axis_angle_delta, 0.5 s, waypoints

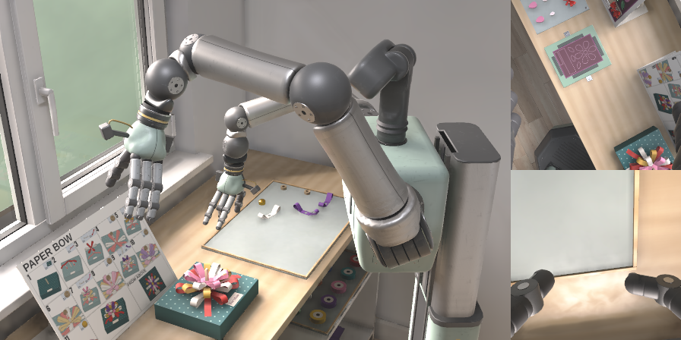R 425 -480 110, 10 1 -100, 50 87 6, 56, tips 0 -44 143, 23 103 129, 0 30 131, -23 102 129. L 589 196 550, 37 23 -90, 52 -85 0, 126, tips 0 76 145, 23 -74 147, 0 -74 147, -23 -74 147. Base. Camera 339 1317 1167, 0 -89 -45, -100 0 -1

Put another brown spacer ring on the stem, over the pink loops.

right position: -6.0 -16.9 -1.3; rotation: -0.05 -0.04 -1.00 24.8; gripper: 3.2; thumb: 0.0 1.9 -1.4; index: 0.0 0.0 0.0; middle: 0.0 -0.8 -0.1; ring: 0.0 0.0 0.0
left position: 0.0 0.0 0.0
base: 0.0 0.0 0.0
